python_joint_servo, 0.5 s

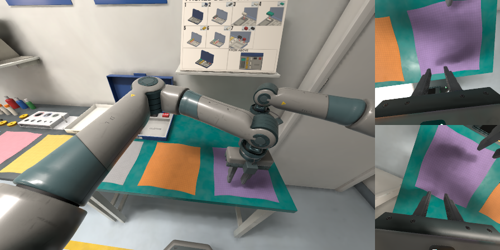R joints 93 44 -93 106 -88 89 47, 586 -234 77, -1 -1 -100, -27 96 -1, 42. L joints 94 -5 -94 108 92 -85 113, 399 -156 68, 1 0 -100, 0 -100 0, 42. Torso joints 596. Base. Head 6 40. Camera 140 6 550, 76 8 -65, 11 -99 0
right.servo_j([1.623, 0.764, -1.624, 1.858, -1.536, 1.561, 0.815])
right.gripper.move(0.042)
left.servo_j([1.647, -0.095, -1.646, 1.878, 1.611, -1.476, 1.970])
left.gripper.move(0.042)
torso.move(0.596)
base.move(0.000, 0.000, 0.000)
head.move(0.106, 0.699)

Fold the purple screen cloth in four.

right.servo_j([1.592, 0.698, -1.636, 1.815, -1.570, 1.521, 1.122])
left.servo_j([1.627, -0.207, -1.654, 1.801, 1.592, -1.468, 2.007])
torso.move(0.601)
head.move(0.105, 0.697)
